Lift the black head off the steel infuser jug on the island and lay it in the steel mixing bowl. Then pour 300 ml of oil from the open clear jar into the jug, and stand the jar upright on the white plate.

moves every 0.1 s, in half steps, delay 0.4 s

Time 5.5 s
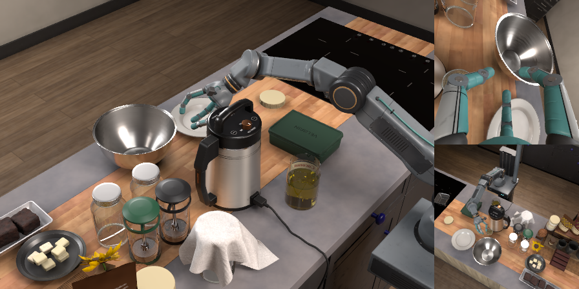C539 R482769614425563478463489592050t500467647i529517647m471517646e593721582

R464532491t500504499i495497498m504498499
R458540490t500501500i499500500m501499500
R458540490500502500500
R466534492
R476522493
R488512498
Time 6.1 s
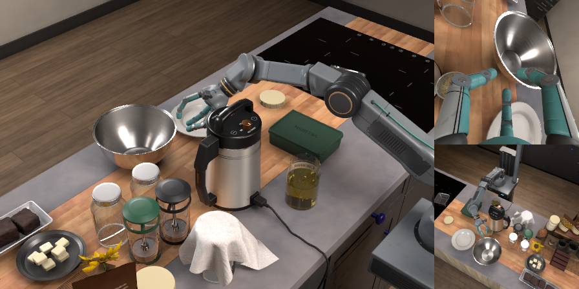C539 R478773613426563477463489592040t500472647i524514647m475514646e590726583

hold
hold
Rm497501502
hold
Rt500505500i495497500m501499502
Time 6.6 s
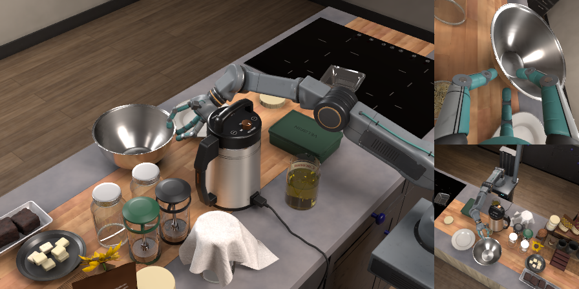C539 R471780611426563478464489593039t500472647i524514647m477513646e584737583

Rm502499501
Rt500505500i495497500m503498501
Rt500505500i495497500m504498500
Rt500505500i495497500m504498500
Rt500505500i499500499m504497500
Rt500505500m504497500
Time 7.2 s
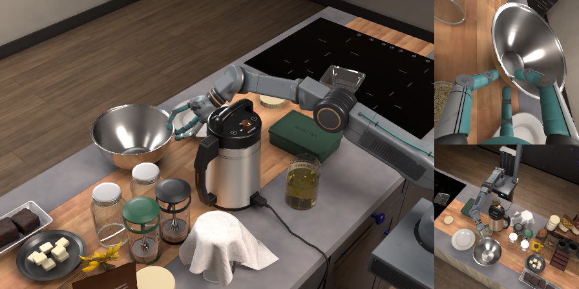C539 R470780611425563478464489593030t500477647i520512647m480512646e584738583

Rt500505500i501501499m504497500
Rt500505500m504498500
Rt500505500m504498500
Rt500505500m504498500
Rt500505500m504498500
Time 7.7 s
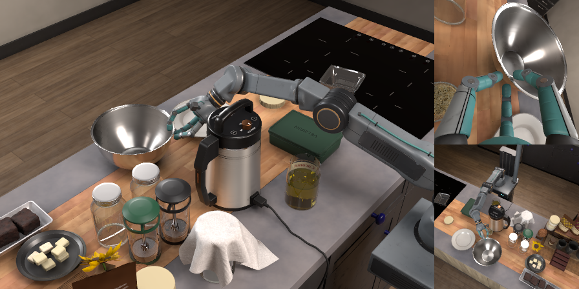C539 R470781611425563478464489593020t500484647i519511647m486508647e584738583

Rt500505500m505497500
Rt500505500m505497500
Rm505497500
R503496499t500504498i495497499m505497497
Rt500505497i494496498m506496496
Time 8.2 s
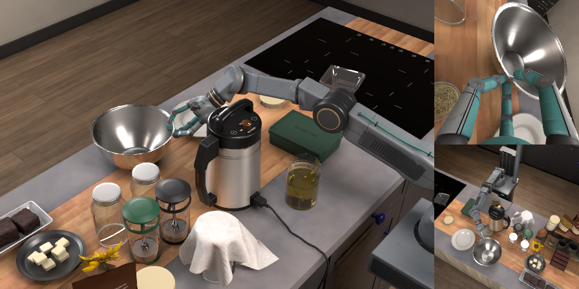C539 R470781611425563478464489593011t500492647i519511647m491505647e584738583

hold
hold
Ri497499500
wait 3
Ri497499500
hold
hold
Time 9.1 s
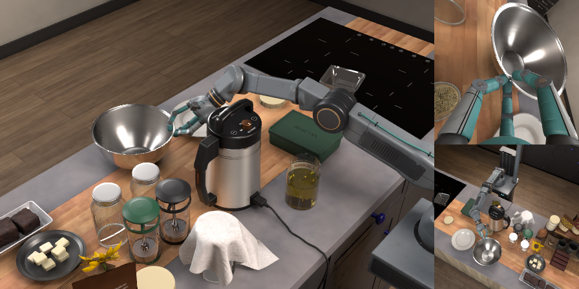C539 R470780611425563478464489593006t500495647i517510647m494505647e584738583

hold
Ri498499500
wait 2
R501498498
R498500499
R498502499i497499500
R498502499
R503500499
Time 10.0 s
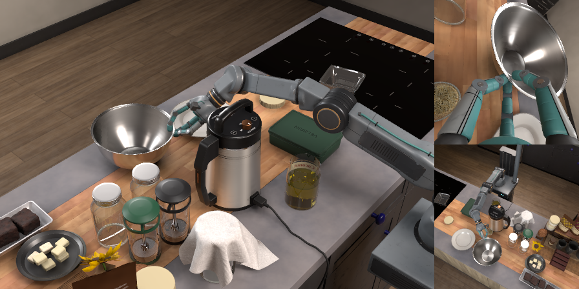C539 R470780611425563478464489593005t500495647i516510648m494505647e584738583

R506500497
R515498497
R524496495i497499500
R531496495
R535496495
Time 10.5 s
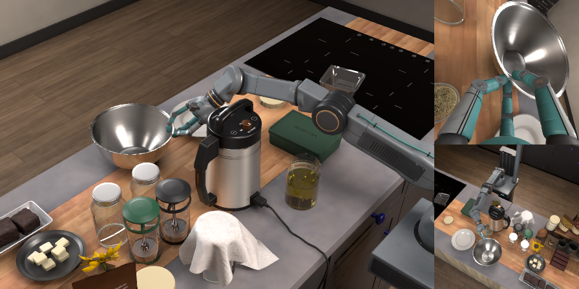C539 R470781611425563478464489593005t500495647i516510649m494505647e583740583

R538496494501500498500
R538496494
R536496493i498499500
R531498495
R523496497
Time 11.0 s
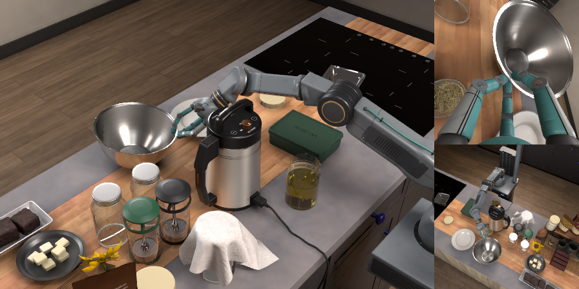C539 R474781610425563478464489593005t500495647i515510650m494505647e587730582

R515498497
hold
R505498499
hold
hold
